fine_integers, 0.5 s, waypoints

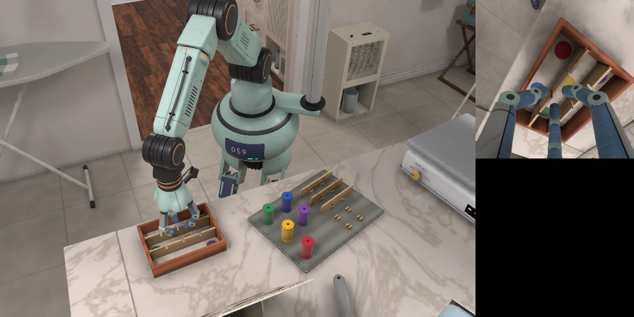R 532 -48 52, 0 2 -100, 71 70 1, 27, tips 0 -22 146, 19 11 147, -19 11 146. Base. Camera 1156 312 882, -72 -22 -65, -28 96 -2
53227,-4781,5161,-12081,-28963,-261,2712,0,-2160,14637,1881,1065,14664,-1860,1072,14614,0,0,0

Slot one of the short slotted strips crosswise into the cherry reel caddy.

47156,1787,9161,-12486,-31464,-2122,2708,0,-2121,14637,1834,1129,14679,-1875,1068,14610,-57,-9,2
